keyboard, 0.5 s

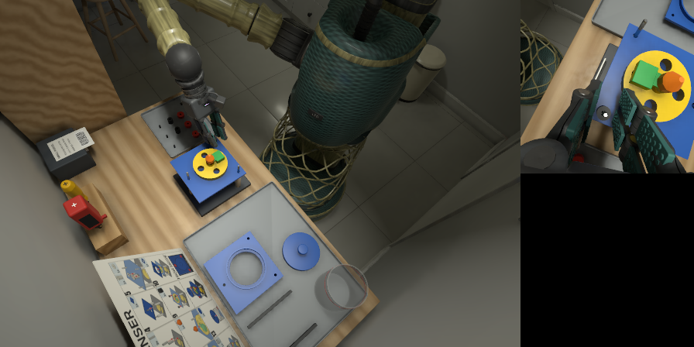R -71 734 509, 30 91 -29, -69 0 -72, 26. Camera 879, 8 88 47, 100 -9 0

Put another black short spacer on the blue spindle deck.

> a10 r29 w7 i1 q6 j1 z18
